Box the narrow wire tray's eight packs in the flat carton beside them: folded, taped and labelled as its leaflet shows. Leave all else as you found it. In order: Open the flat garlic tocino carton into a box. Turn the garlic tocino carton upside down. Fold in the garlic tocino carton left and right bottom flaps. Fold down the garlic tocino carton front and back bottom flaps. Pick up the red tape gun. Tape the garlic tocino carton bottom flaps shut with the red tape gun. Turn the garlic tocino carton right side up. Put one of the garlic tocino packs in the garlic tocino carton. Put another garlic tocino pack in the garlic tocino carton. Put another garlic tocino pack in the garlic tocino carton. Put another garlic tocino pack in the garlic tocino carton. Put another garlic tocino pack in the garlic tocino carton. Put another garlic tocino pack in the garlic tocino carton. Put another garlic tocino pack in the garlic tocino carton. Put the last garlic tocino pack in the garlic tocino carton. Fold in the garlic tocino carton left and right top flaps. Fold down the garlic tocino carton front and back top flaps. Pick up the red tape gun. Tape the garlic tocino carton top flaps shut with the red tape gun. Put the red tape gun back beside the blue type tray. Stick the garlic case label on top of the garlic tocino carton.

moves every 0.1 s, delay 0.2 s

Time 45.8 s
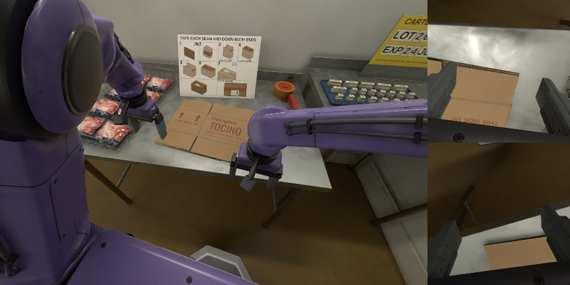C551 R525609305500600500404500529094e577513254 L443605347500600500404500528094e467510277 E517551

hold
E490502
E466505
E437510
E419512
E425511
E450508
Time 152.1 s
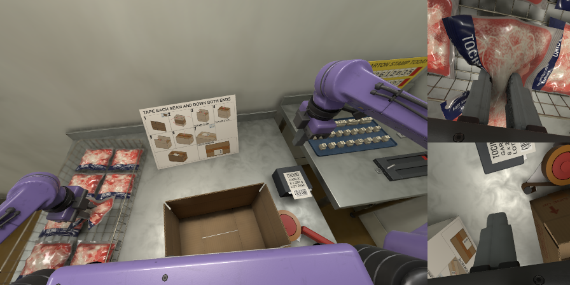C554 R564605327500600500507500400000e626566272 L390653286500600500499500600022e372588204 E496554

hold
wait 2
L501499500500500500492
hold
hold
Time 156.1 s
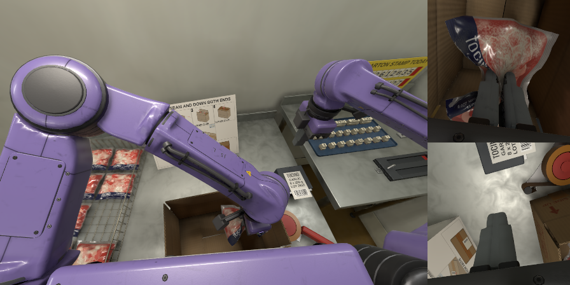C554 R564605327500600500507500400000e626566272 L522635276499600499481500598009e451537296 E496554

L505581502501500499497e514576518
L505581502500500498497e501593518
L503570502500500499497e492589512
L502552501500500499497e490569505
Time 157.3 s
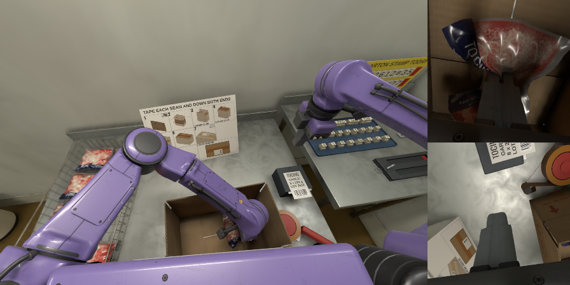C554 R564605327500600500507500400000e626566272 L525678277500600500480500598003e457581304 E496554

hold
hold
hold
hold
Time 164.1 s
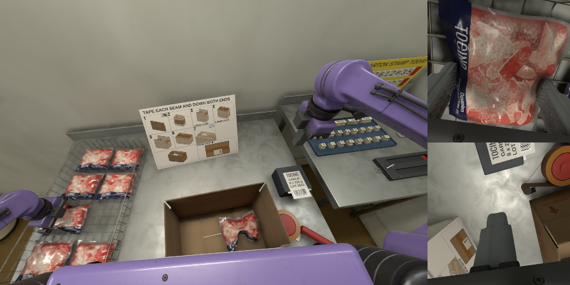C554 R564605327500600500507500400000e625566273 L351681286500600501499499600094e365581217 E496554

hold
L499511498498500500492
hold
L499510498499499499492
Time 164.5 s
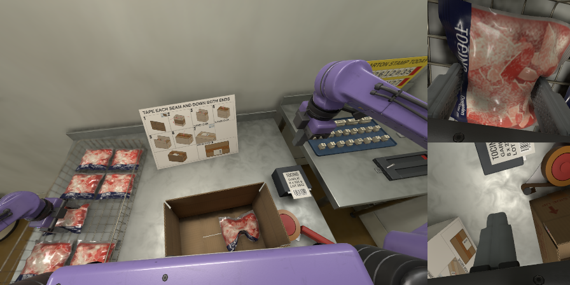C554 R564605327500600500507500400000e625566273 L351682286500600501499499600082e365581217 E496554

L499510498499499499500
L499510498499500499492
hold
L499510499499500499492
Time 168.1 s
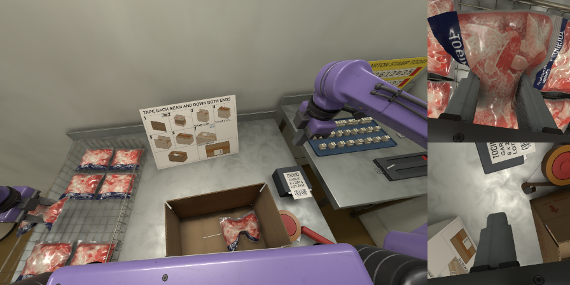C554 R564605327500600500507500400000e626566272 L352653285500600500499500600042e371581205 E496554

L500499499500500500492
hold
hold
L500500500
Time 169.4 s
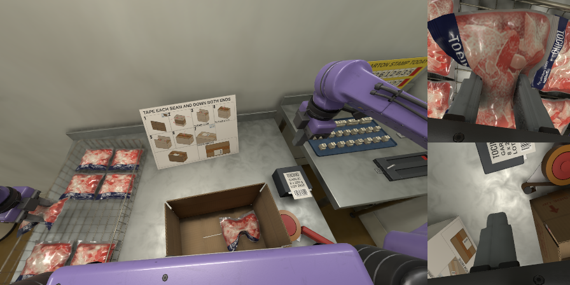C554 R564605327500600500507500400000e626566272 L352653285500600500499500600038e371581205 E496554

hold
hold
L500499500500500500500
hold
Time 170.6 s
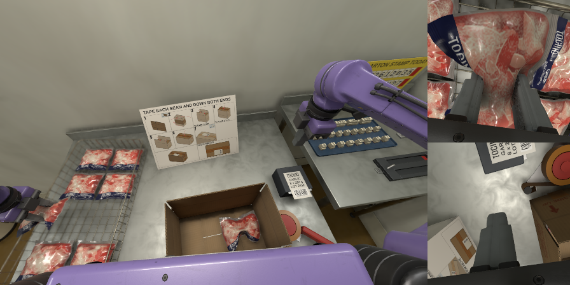C554 R564605327500600500507500400000e626566272 L352653285500600500499500600036e371581205 E496554

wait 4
L500499499500500500492
hold
hold
L500499500
hold
hold
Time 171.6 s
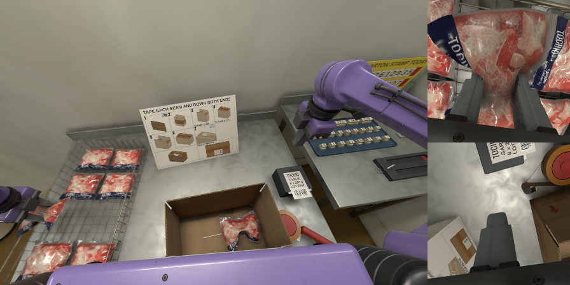C554 R564605327500600500507500400000e626566272 L352653285500600500499500600035e371581205 E496554

hold
Le501505499
Le502512500
Le505522497
Le506527498
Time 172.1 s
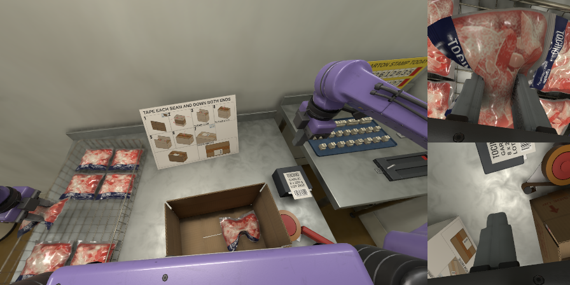C554 R564605327500600500507500400000e626566272 L352653285500600500499500600035e371582205 E496554

L500499500e508531498
Le509532500
Le510533501
Le511533503
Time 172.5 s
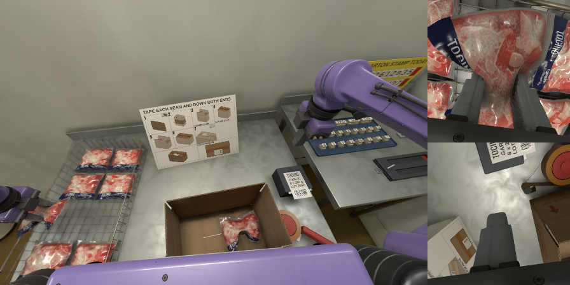C554 R564605327500600500507500400000e626566272 L352653285500600500499500600035e372589204 E496554

L500499500500500500492
Le505515502
hold
hold
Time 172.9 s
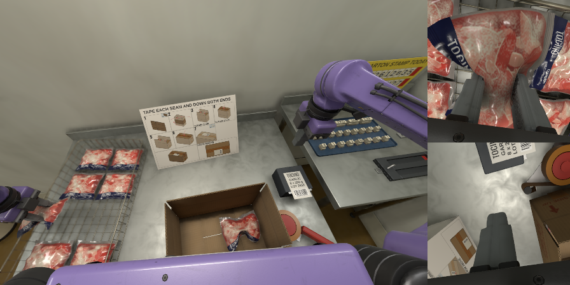C554 R564605327500600500507500400000e626566272 L352653285500600500499500600034e376600205 E496554

hold
hold
hold
hold
hold
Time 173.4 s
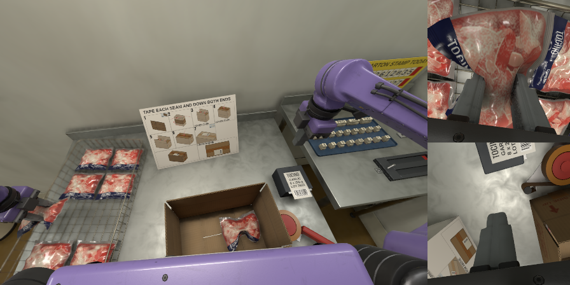C554 R564605327500600500507500400000e626566272 L352652285500600500499500600033e376601205 E496554

hold
hold
hold
hold
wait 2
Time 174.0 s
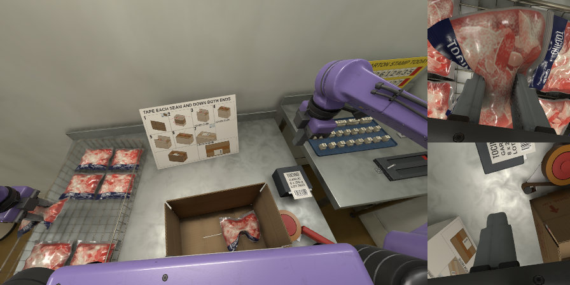C554 R564605327500600500507500400000e626566272 L352653285500600500499500600033e376601205 E496554

hold
hold
L526488501496499500500
L551478503493497499500
L573468505490497499500e484470511
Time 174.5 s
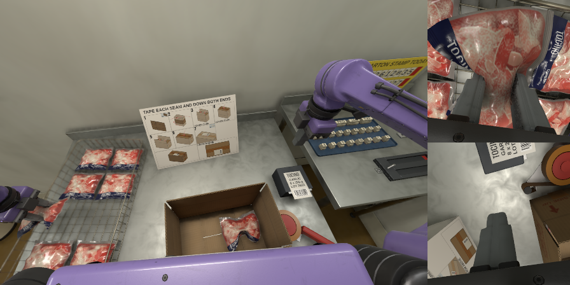C554 R564605327500600500507500400000e626566272 L352652285500600500499500600033e376601205 E496554

L579467505489497498500
L581466504489497498500
L580467504489497498492
L580466503490497499500
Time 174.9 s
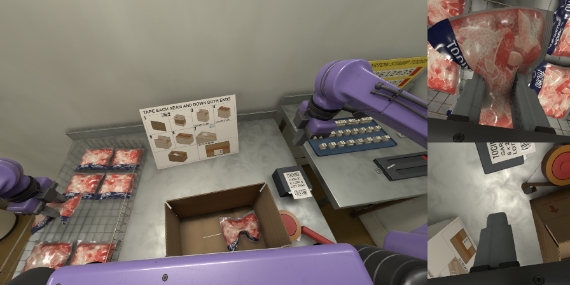C554 R564605327500600500507500400000e626566273 L370644286501600492496508600033e372593207 E496554

L580465503491497499500
L580465503491497500500
L580465502492497500500
L580465501493497500500
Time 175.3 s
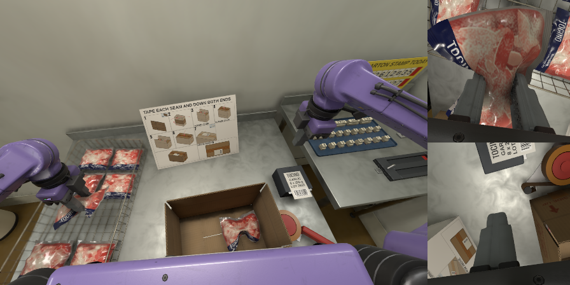C554 R564605327500600500507500400000e626566272 L399632288502598480492520598032e366582220 E496554

L580465500494497500500
L580466498495496501500
L580467496497496502500
L581469493500496502500
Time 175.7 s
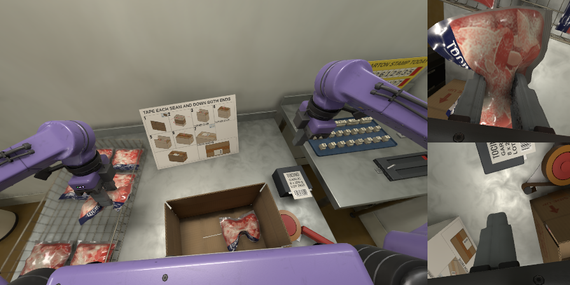C554 R564605327500600500507500400000e626566272 L422622289502596473489527596032e364570241 E496554

L581472490503497503500
L581476486507497502500e547454558
L581480481509497502500e555455553
L581485477512497500500e561458546
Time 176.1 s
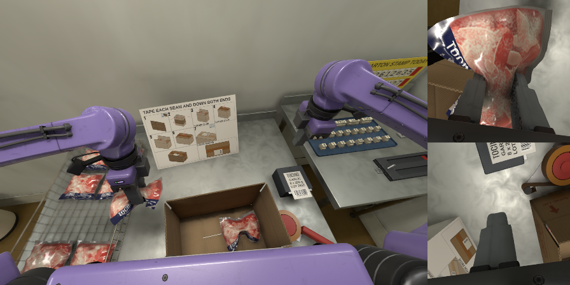C554 R564605327500600500507500400000e626566272 L451611287499596473484527595032e374554264 E496554

L580490473513498499492e569458540
L579496469515499498500e577459533
L575504468515499498500e582462525
L559527474512500499500e577478523
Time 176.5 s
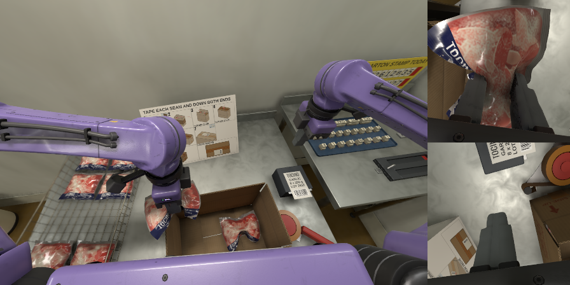C554 R564605327500600500507500400000e626566272 L474607281497599484481515597031e393539281 E496554

L538552482507500500500e567498524
L517572491503500502500e554516527
L502581496500500503492e546527527
L494584498499500505500e543534526
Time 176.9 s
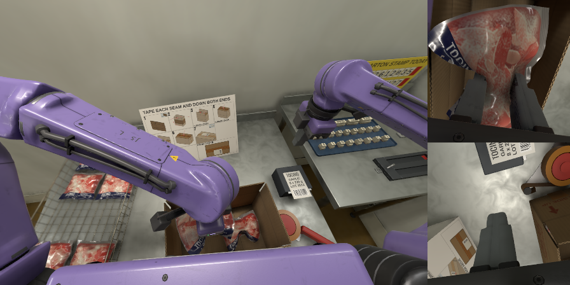C554 R564605327500600500507500400000e625566273 L495617273496600499481501598030e418530290 E496554

L490585498499500506500e542539524
L489584497499500507500e542544521
L488584497499500507500e541549518
L487584497499500507492e539554514
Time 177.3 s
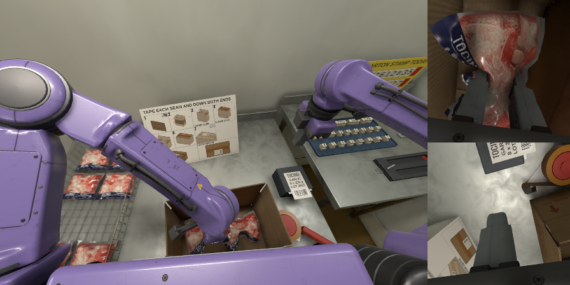C554 R564605327500600500507500400000e626566272 L494644271490599497481501598028e434540299 E496554

L487580498499500507500e535555510
L489564498500500505492e528545505
L493542499500501503500e517531502
L497521499e507516501
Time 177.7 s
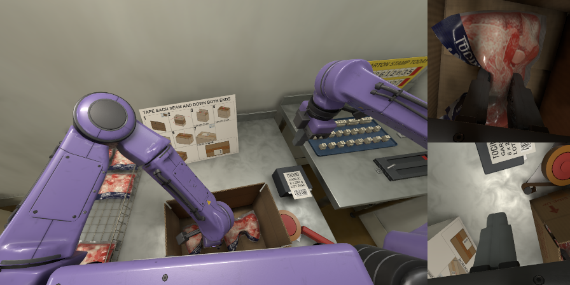C554 R564605327500600500507500400000e626566272 L490668271483598496480501598025e447557304 E496554

hold
L498505501500500500492
hold
hold
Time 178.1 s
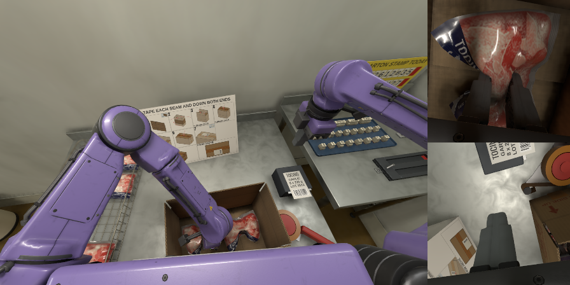C554 R564605327500600500507500400000e625566273 L489679270480598496481500598020e451565305 E496554

hold
L498503501500500500492
hold
hold
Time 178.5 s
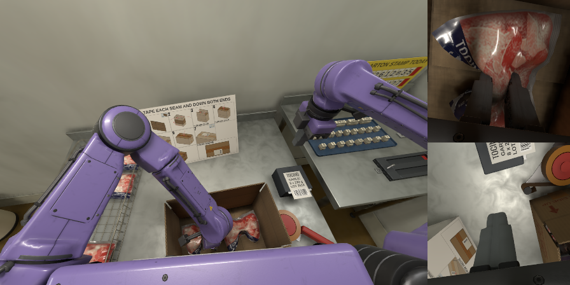C554 R564605327500600500507500400000e625566273 L489679270480598496481500598018e451565305 E496554

hold
L498503501500500500492
hold
L499502501
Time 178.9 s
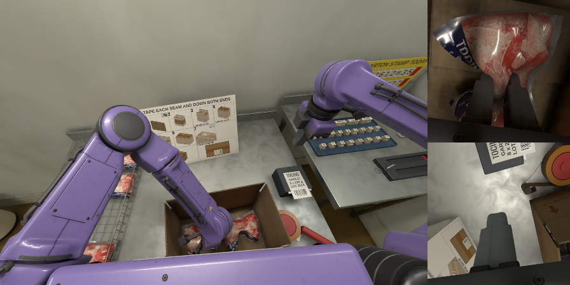C554 R564605327500600500507500400000e625566273 L489679270480598496481500598016e451565305 E496554

hold
L499502501500500500493
L499503501500500500540
L499503501500500500540
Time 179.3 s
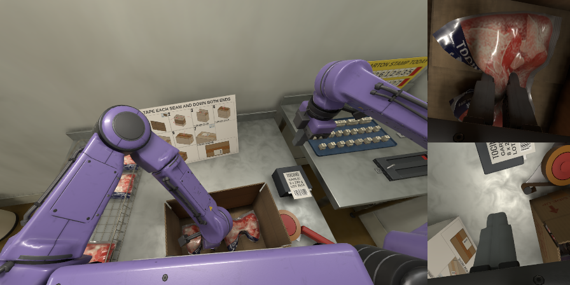C554 R564605327500600500507500400000e626566273 L489679270480598496481500598014e451565305 E496554

L499503502500500500540
L499502501500500500539
hold
hold
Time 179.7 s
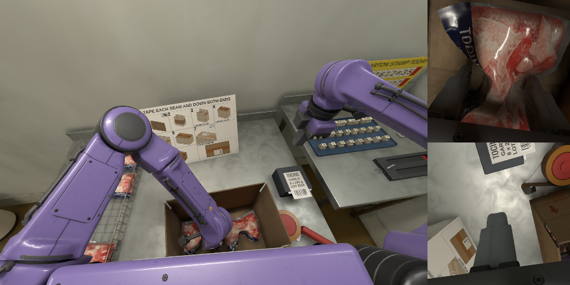C554 R564605327500600500507500400000e626566272 L488680270480598496481500598078e451566305 E496554

L501495500
L504473501500500498500
L508447502501500495500e478461497
L510427502501500493500e468448493
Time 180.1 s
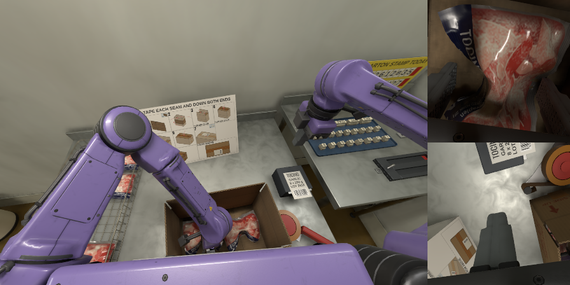C554 R564605327500600500507500400000e626566273 L488680270479598496481500598094e451565305 E496554

L511419501501500493500e462445489
L510417501501500493500e460447484
L509416501501500493500e458451480
L508416502501500493500e455457477
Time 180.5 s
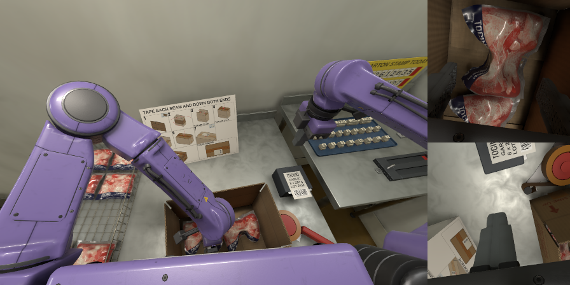C554 R564605327500600500507500400000e626566272 L492656271487599497480500598094e443551303 E496554

L507416502501500494500e456462474
L503417503500501494500e455468472
L496421505499501496500e453476473
L475444513495504499500e444495479
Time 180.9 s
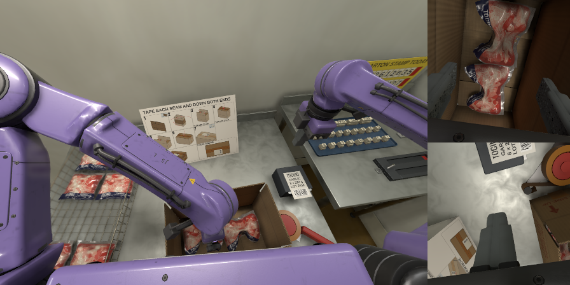C554 R564605327500600500507500400000e626566272 L495629272495600499480500598094e429536296 E496554

L452471522490506504500e436515484
L433496530487508506500e431530485
L424510533486508507500e433536481
L422517532488508506500e437537476
